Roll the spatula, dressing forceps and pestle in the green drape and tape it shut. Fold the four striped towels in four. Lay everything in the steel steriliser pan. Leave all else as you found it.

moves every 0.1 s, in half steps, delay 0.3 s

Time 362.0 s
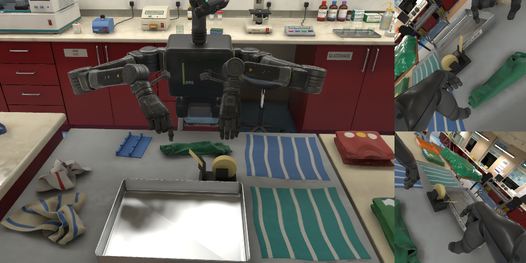C530 R475642491515598488556482419044t515506625i515587626m506544574r490540566l479539559e391621557 L528652515501599514513486598058t515490625i521417626m504416625r487416622l472414610e608614544

R507494488486474492500t500503500i500497500r500499500
R510496487487474490500t500507500i500493500m500500499r500500499l500501499
R511498485488474489500t500515498i501485498m500500497r500500497l501501498
R511500485491474488500t500501500i500499500m500500501r500500501l500500501
R512498484494474487500t500498500i500503500m500500501r500500502
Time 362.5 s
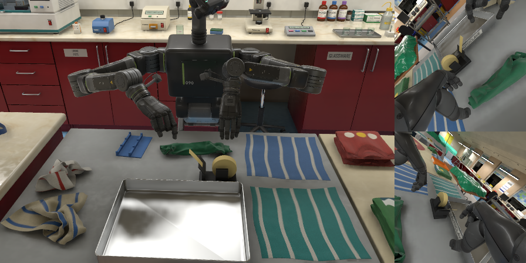C530 R478640486525595481572468439037t515511625i515582626m506544574r490540566l479538559e391625558 L528652514501599514513486598058t515490625i521417626m504416625r487416622l472414610e608615544

R512498484495472485500
R514500483495472485500i499500500
R514500483495474485500t500505500i500495500r500500499l501500499
R517498482494474487500t500502500i500499500r500501500l501500500
R518500480495474488500t500505500i500496500r500501500
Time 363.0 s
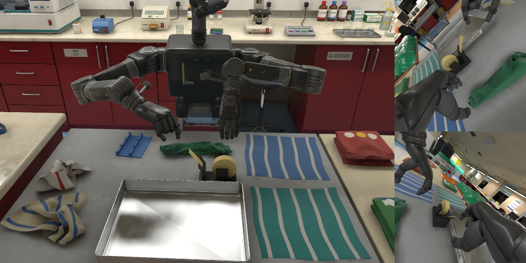C530 R481640482538591481579458456030t515516624i515577625m506543574r490540566l478539560e394631555 L528652514501599514513486598058t515490625i521417626m504416625r487416622l472414610e608615544

R520500481495472488500t500511499i501490499m500500497r500500498l500501498
R519500479495472485500t500501500i500499500m500500501r500499500l500501500
R518498480495474485500t500506499i500494499m500500499r500500499l500500499
R517500482495478488500t499497501i499503501m500500502r500500501l500500501
R517498487496480491500t500499500i500501500
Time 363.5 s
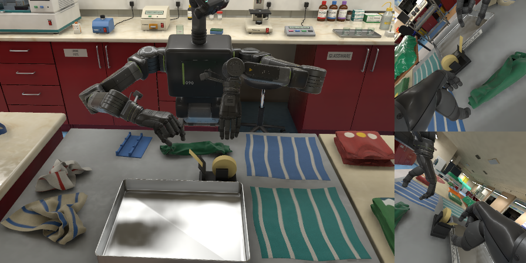C530 R486641478552585488582447477020t515522624i515571625m506544573r490541565l479539559e403637549 L528652515501599514513486598058t515490625i521417626m504416625r487416622l472414610e608615544

R512498491497486494500t500497501l500500501
R510498494498490496500i500501500
Rt500499500
R502496501498498499500
hold
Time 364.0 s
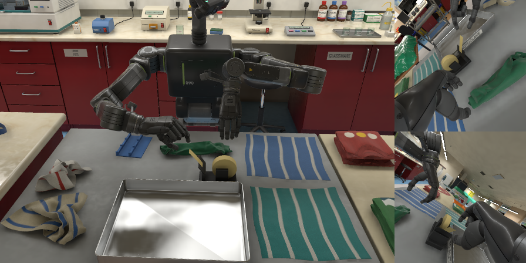C530 R490640474561579496579438494019t515523624i515571625m506543574r490540566l479539559e415639543 L528652514501599514513486598058t515490625i521417626m504416625r487416622l472414610e608615544

hold
hold
R501500503i500499500
R503502502t500502500i500498500
R506506501t500504499i500496499m500500499
R506508501t500502500i500498500m499500500
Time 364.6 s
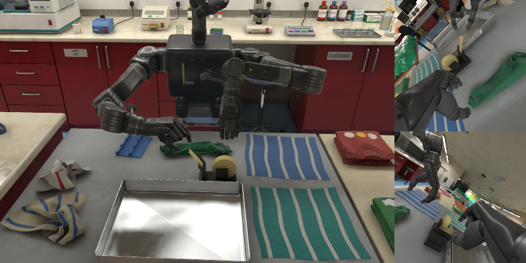C530 R491640473562578497578438497021t515522624i515572625m506543574r490540566l478539559e417638542 L528652515501599514513486598058t515490625i521417626m504416625r487416622l472414610e608615544

R508510502t500502500i500498500m500501500e505498499
R510512503t500505499i500495499m500500498r500500498l500500498
R512512503t500499500i499500500m500500501r500500501l501500500
R512516503503500499500t500503500i500497500m500499500r499500500
R511514502t500499501i500501501m500500501r500500501l500500501
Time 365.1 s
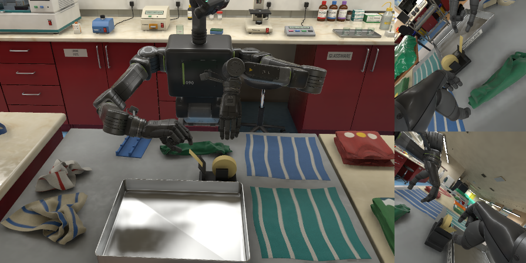C530 R493643473562578497578438497016t515525624i516569625m506544574r490540566l478539559e418639542 L528652514501599514513486598058t515490625i521417626m504416625r487416622l472414610e608615544

R511512502t500501500i500499500
R511510502t500506499i500494499m500501499r500500499l500500499
R508508502t500501500i500499500m500500501r500500501l501500500
R505506503t500503499i500496499m500500499r500500499
R503504502t500499501i500501501m500500501r500500501l500500501
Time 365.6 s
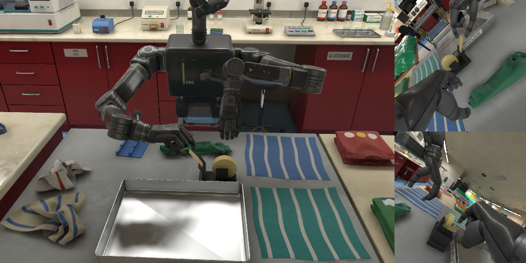C530 R495646473562578498578438496013t515527624i515567625m506543574r490540566l478539559e419641542 L528652514501599514513486598058t515490625i521417626m504416625r487416622l472414610e608614544

Rt500502500i500498500r500501500
Rt501506499i501493499m500500498r500501498l500500498
Rt500499500i499500500m500500501r499500500l501500500
Rt500499500i499500500m500500501r500499501
Rt500503499i500497499m500501500r500499500l500500499
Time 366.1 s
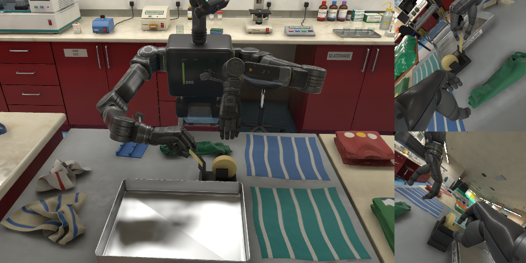C530 R497648473562578497578438496008t515531624i516563625m506543574r490540566l479539560e420642542 L528652514501599514513486598058t515490625i521417626m504416625r487416622l472414610e608614544

Rt500500501i500500501m500501500r500500501l500500501
Rt500502500i500498500r500501500l499500500
Rt500506499i501493498m500500498r500501498l500500498
Rt500499500i500499500m500499501r500501500l501500500
Rt500502500i500498500m500499500r500499500l501500500
Rt499498501i499503501m500500501r500499501l500500502
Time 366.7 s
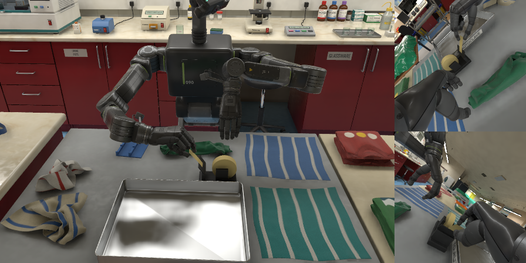C530 R497648473562578498578438496004t515533624i516560625m506544574r490540566l478539559e420642542 L528652514501599514513486598058t515490625i521417626m504416625r487416622l472414610e608614544

Ri500499500l500500501
Rt500505499i501495499m500500499r500500499l500500499
Rt500503500i500498500m500500501r500500501l501500500
Rt500503500i500499500m499500500r500501500
Rt500499501i500502501m500500501r500500501l500500501
Rt500501500i500499500
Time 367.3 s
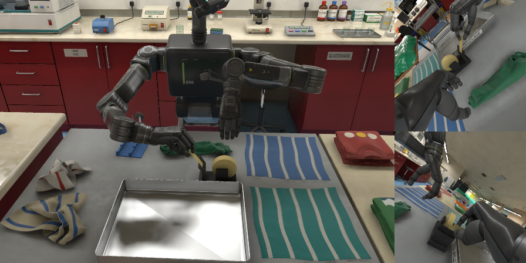C530 R497648473562578497578438496000t515537624i516555624m507544573r490540565l479539559e420642542 L528652514501599514513486598058t515490625i521417626m504416625r487416622l472414610e608614544

Rt501506498i501494498m500500498r500500498l500500498
Rt500504500i500497500m499500500r500501500l501500500
Ri500499501m500500501r500500501
Rt500503501i500498501r500500501l500500501
Rt500504500i501496499
Rt500506500i501494499
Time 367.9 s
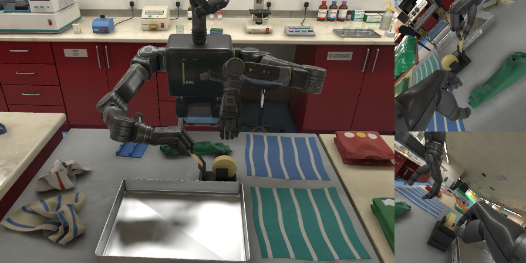C530 R497648473562578497578438496000t515539624i516554625m506543573r490540565l479539559e420642542 L528652514501599514513486598058t515490625i521417626m504416625r487416622l472414610e608614544

Rt500507499i501494498
Rt500505499i500497499
Rt500508497i501491497m500500499r500500499l500500499
Rt501512495i502486495m500500497r500500497l500500497
Rt502515494i503483494l501500497
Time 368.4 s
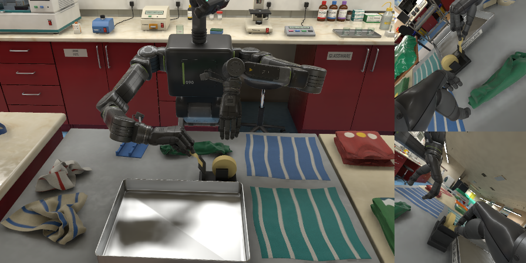C530 R497648473562578498578438496000t515542626i516555626m506543575r490540566l479539560e420642542 L528652514501599514513486598058t515490625i521417626m504416625r487416622l472414610e608614544

Rm500500497r500500497
Rm500500497r500500497l501501498
Rm500500497r500500497l501500498
Rm500500497r500500497l500500498
Rm500500497r500500497l500500498
Rm500500497l500500498
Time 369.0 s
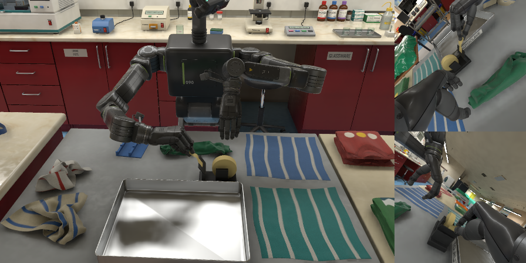C530 R497648473562578497578438496000t515541625i516553626m506544570r490540562l479539556e420642542 L528652514501599514513486598058t515490625i521417626m504416625r487416622l472414610e608614544

Rm500500497r500501498l500501498
Rm500500497
Rm500501498r499501498l500501499
Rm500501498r499501499l500501499
hold
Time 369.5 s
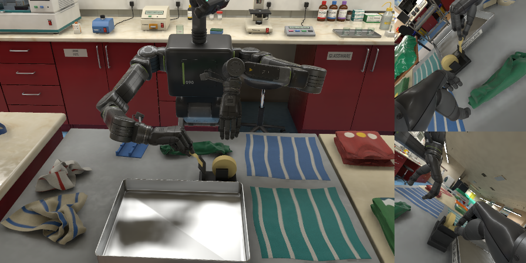C530 R497648473562578497578438496000t515541625i517553626m506544566r491540558l479540553e420642542 L528652514501599514513486598058t515490625i521417626m504416625r487416622l472414610e608614544

Rr500502499l500501499
hold
R501496503
R502496504
R505494503
R508492502
R508490502
R508490502
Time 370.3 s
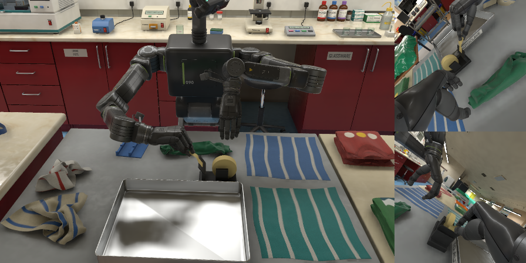C530 R497648473562578498578438496000t515541625i517553626m506545563r490543556l478542551e420642542 L528652514501599514513486598058t515490625i521417626m504416625r487416622l472414610e608614544

R511490502
R511488502
R511488502
R509488501
R508488502
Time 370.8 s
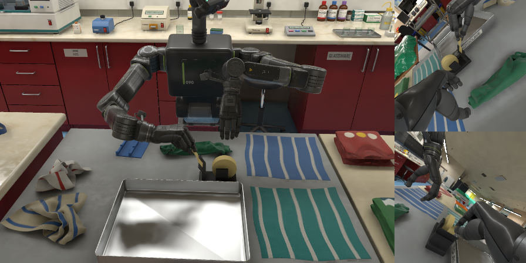C530 R499646473562578498578438496000t515541625i517553626m506545563r490543556l478542551e422641541 L528652514501599514513486598058t515490625i521417626m504416625r487416622l472414610e608614544

R508486502
R508486502
R508486502
R508488502
R505486503
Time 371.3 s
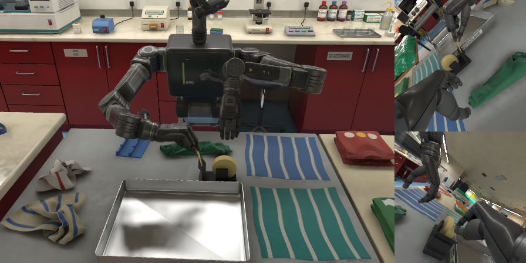C530 R502645473562578498578438496000t515540625i517553626m506545563r490543556l478542551e423640540 L528652514501599514513486598058t515490625i521417626m504416625r487416622l472414610e608614544

R505484503
R502484504
R503486502
R503484502
R503482502
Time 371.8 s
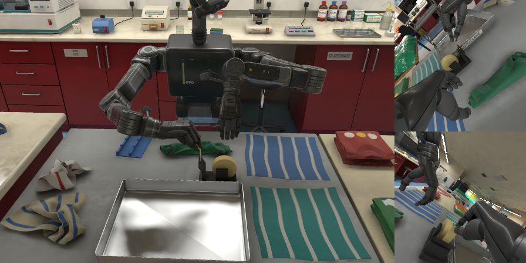C530 R503642473562578497578438496000t515540625i517553626m506545563r490543556l478542551e424639540 L528652514501599514513486598058t515490625i521417626m504416625r487416622l472414610e608614544

R501484503
R501486503
R501488503
R501486503
R501486503
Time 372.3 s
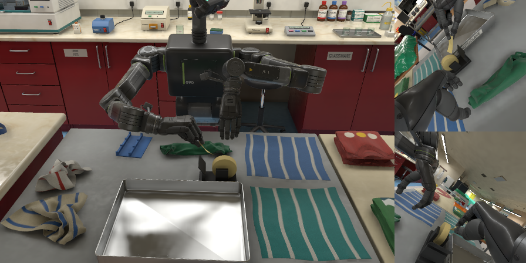C530 R504639473562578497578438496000t515541625i517553626m506545563r490543556l478542551e425637539 L528652515501599514513486598058t515490625i521417626m504416625r487416622l472414610e608614544

R499484502
R499486502
R499488502
R501492503e499490497
R499494502
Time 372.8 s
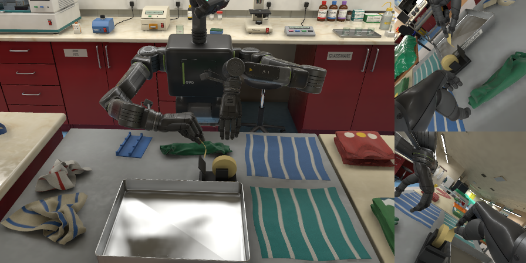C530 R505636473562578498578438496000t515541625i517553626m506545563r490543556l478542551e425636539 L528652514501599514513486598058t515490625i521417626m504416625r487416622l472414610e608614544

hold
hold
hold
hold
hold
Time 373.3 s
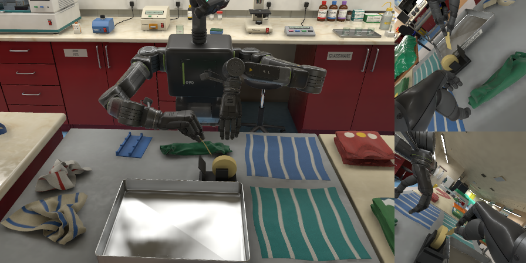C530 R505635472562578498578438496000t515541625i517553626m506545563r490543556l478542551e425634538 L528652514501599514513486598058t515490625i521417626m504416625r487416622l472414610e608614544

Lt508496500i500494499m500498500
Lt535479497i501481497m500485502r500493500l500499499
Lt552455483i504455484m500463498r499478498l497490496
Lt544436466i505455479m500444484r497458489l493479490
Lt509430455i504468480m501456481r496455482l490473484
Lt488449465m501472481r497466480l492477483
Lt489476482i501492492r499486489
Lt493494497i498501502m500498498r499494494
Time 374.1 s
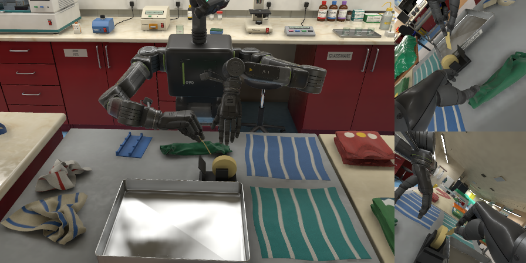C530 R505635472562578498578438496000t515541625i517553626m506545563r490543556l478542551e425634538 L528652514501599514513486598057t569447609i525374612m504376623r486391619l469403605e608614544

Lt497509508i492528520m499525516r500512509l500502501
Lt490524513i490561529m499578515r503558519l502524514
Lt480537510i493576519m501598477r506594492l511564508
Lt468544498i498559504m503572456r506581459l515574476
Lt475533493i501531497m502527461r502539453l511550457
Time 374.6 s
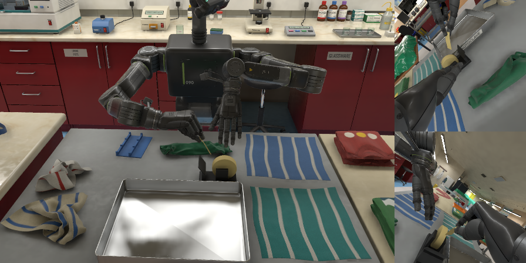C530 R505635472562578498578438496000t515541625i517553626m506545563r490543556l478542551e425634538 L528652514501599514513486598024t559401579i523368608m504357611r483361603l461381589e608614544

Lt484520496r500508473
Lt493506498m500501493r501500489l503501487
Lt496503498i500504499m500500495r500500495l501500496
R499498506500502500500 L499496502499502502500i500504499r501500497
R497498512498504499500 L501496503497504501500t499502498
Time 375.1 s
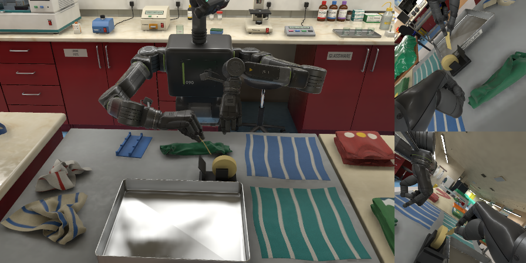C530 R505635472562578498578438496000t515541625i517553626m506545563r490543556l478542551e425634538 L528652515501599514513486598000t525452583i517447626m506456579r490460572l477461563e608614544

R494498518498510499500 L501494503495508501500
R493498524499514497500 L501492503494512503500i500501500
R491500532499520495500 L501492503493516505500
R490500538499524495500 L503492502491518504500
R490502541497526494500 L503492502488520505500
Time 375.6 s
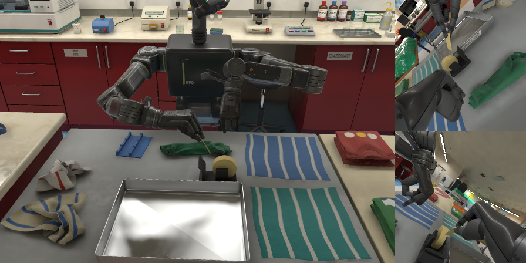C530 R504635474562578495578437494000t515541625i517553626m506545563r490543556l478542551e422636540 L528652514501599513516487598000t521456580i517451625m506456574r490460566l478461559e609615545

R490502541497526494500 L503492502487522506500
R492504542499526495500 L502494504489522507500
R491502539499526495500e442490536 L502494504490520506500
R494504538499526495500e445480535 L501494503490520506500
R492504537499526495500e451472534 L502494501488520505500
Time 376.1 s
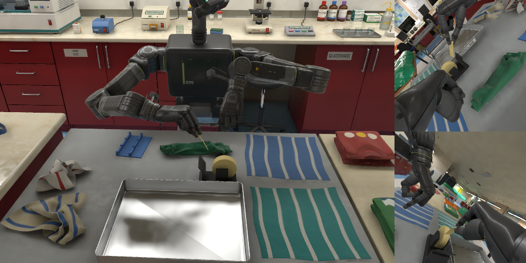C530 R502635482563575481572434480000t515541625i517553626m506545563r490543556l478542551e407641549 L529650514498600504531497595000t521456580i517452625m506456574r490460566l478461559e614616549

R495502536497524494500e458468529 L502494501489520507500
R495504536497522494500e469488526 L502496504490520506500
R498506536497522494500e484526523 L502498504490520506500
R498508536498524492500e498562524 L502498501488520505500
R497506533498526492500 L501498503489520507500
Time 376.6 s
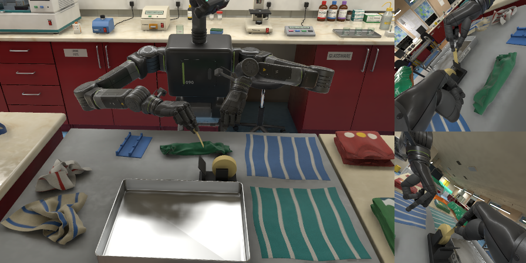C530 R500636490561572466563431466000t515541625i517553626m506545563r490543556l478542551e394636557 L529649514493600495547507588000t521456580i517452625m506456574r490460566l478461559e620619554

R498506531496526491500 L501496503490520506500
R496506530496526491500 L502496504490520506500
R496508530496526491500 L501498503487522506500
R497510529496526491500 L501500503489522507500
R499512530493526492500 L501498503491520508500
